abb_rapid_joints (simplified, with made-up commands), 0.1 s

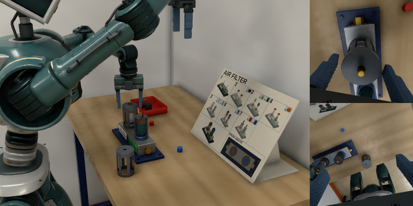R joints 124 4 -86 52 -66 115 -126, 480 -27 477, 0 0 -100, 0 -100 0, 110. L joints 88 65 -93 128 -93 87 -36, 351 245 145, 0 0 -100, 99 -16 0, 73. Torso joints 452. Base. Camera 156 -1096 674, 20 91 -36, 98 -22 -1
T_ROB_R: MoveAbsJ [123.7,4.5,-85.8,51.9,-65.8,115.1,-125.9], v10, fine, tool0;
T_ROB_R: g_MoveTo 110.0;
T_ROB_L: MoveAbsJ [88.4,65.3,-93.3,128.2,-93.4,86.9,-36.0], v10, fine, tool0;
T_ROB_L: g_MoveTo 73.1;
Set_torso [451.8];
Set_base [0.0,0.0,0.0];

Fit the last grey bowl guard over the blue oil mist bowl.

T_ROB_R: MoveAbsJ [123.4,4.9,-85.8,52.8,-65.8,114.7,-125.5], v40, fine, tool0;
T_ROB_L: MoveAbsJ [92.2,64.8,-92.0,128.6,-89.2,89.7,-47.6], v200, fine, tool0;
Set_torso [455.2];
Set_base [-0.1,-0.1,0.0];
